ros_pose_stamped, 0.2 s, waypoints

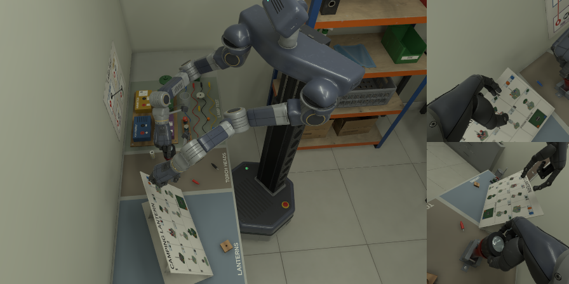R 487 -190 189, -1 0 -100, 58 82 0, 34, tips 14 14 124, 15 81 125, 7 44 64, -10 41 57, -21 41 52. L 614 -6 298, 0 0 -100, -79 62 0, 50, tips 15 -14 124, 24 -79 125, 6 -80 126, -10 -40 66, -21 -39 59. Base. Camera 871 578 1379, -38 -45 -81, -77 64 0
right_pose: {position: {x: 0.4873, y: -0.1899, z: 0.1892}, orientation: {x: -0.304, y: -0.953, z: 0.001, w: 0.003}}
right_gripper: {position: 0.0343}
right_thumb: {thumb_x: 0.0143, thumb_y: 0.0135, thumb_z: 0.1244}
right_index: {index_x: 0.0150, index_y: 0.0813, index_z: 0.1253}
right_middle: {middle_x: 0.0066, middle_y: 0.0442, middle_z: 0.0637}
right_ring: {ring_x: -0.0096, ring_y: 0.0415, ring_z: 0.0570}
right_little: {little_x: -0.0215, little_y: 0.0407, little_z: 0.0516}
left_pose: {position: {x: 0.6142, y: -0.0062, z: 0.2983}, orientation: {x: 0.439, y: -0.899, z: -0.001, w: 0.000}}
left_gripper: {position: 0.0504}
left_thumb: {thumb_x: 0.0154, thumb_y: -0.0140, thumb_z: 0.1242}
left_index: {index_x: 0.0239, index_y: -0.0791, index_z: 0.1255}
left_middle: {middle_x: 0.0060, middle_y: -0.0796, middle_z: 0.1255}
left_ring: {ring_x: -0.0096, ring_y: -0.0399, ring_z: 0.0661}
left_little: {little_x: -0.0212, little_y: -0.0391, little_z: 0.0592}
base: {forward: 0.0000, left: 0.0000, turn_left: 0.000}

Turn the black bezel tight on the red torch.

right_pose: {position: {x: 0.4871, y: -0.1898, z: 0.1886}, orientation: {x: -0.499, y: -0.867, z: 0.000, w: 0.003}}
right_gripper: {position: 0.0192}
right_thumb: {thumb_x: 0.0162, thumb_y: 0.0310, thumb_z: 0.1222}
right_index: {index_x: 0.0164, index_y: 0.0630, index_z: 0.1231}
right_middle: {middle_x: 0.0066, middle_y: 0.0441, middle_z: 0.0632}
right_ring: {ring_x: -0.0105, ring_y: 0.0421, ring_z: 0.0558}
right_little: {little_x: -0.0212, little_y: 0.0408, little_z: 0.0512}
left_pose: {position: {x: 0.6146, y: -0.0064, z: 0.2981}, orientation: {x: 0.439, y: -0.899, z: -0.001, w: 0.000}}
left_gripper: {position: 0.0503}
left_thumb: {thumb_x: 0.0155, thumb_y: -0.0141, thumb_z: 0.1242}
left_index: {index_x: 0.0239, index_y: -0.0792, index_z: 0.1255}
left_middle: {middle_x: 0.0059, middle_y: -0.0797, middle_z: 0.1255}
left_ring: {ring_x: -0.0097, ring_y: -0.0398, ring_z: 0.0661}
left_little: {little_x: -0.0215, little_y: -0.0396, little_z: 0.0588}
